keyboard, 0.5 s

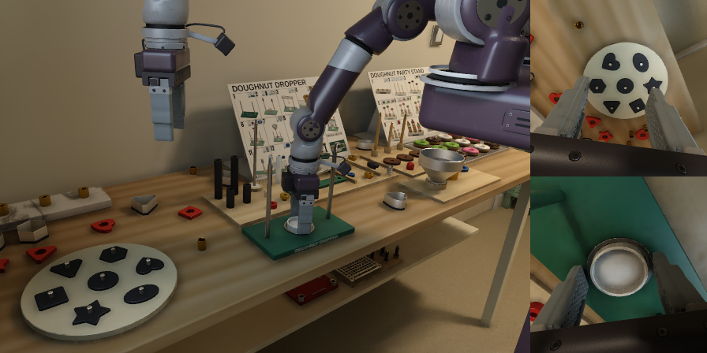R 95 444 820, 0 100 0, 14 0 -99, 70. L -147 183 639, -1 100 0, -7 0 -100, 61. Base. Camera 480, 1 38 92, 100 -3 0

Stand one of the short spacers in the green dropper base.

R> a2 r79 w2 j3 x5
